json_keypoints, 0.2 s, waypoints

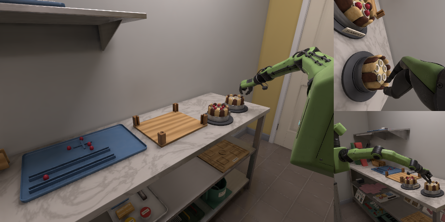R 451 -767 947, 19 -54 -82, 97 24 6, 6, tips 15 32 124, 16 62 126, 6 44 74, -10 41 66. Base. Camera 155 504 1323, 58 -72 -39, -79 -62 -3
{"arm": {"points": [428.4, -701.7, 1045.0, 438.1, -769.8, 945.8, 463.3, -763.7, 947.4], "thumb": [15.4, 31.6, 124.1], "index": [15.7, 61.6, 125.7], "middle": [6.4, 43.5, 74.0], "ring": [-10.1, 40.6, 65.9]}, "base": [0.0, 0.0, 0.000]}

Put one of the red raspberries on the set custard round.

{"arm": {"points": [428.5, -701.0, 1055.6, 438.1, -769.2, 956.5, 463.4, -763.0, 958.1], "thumb": [15.5, 31.9, 124.2], "index": [15.5, 62.4, 125.7], "middle": [6.2, 43.0, 73.4], "ring": [-10.1, 40.6, 66.1]}, "base": [-0.1, 0.0, 0.000]}
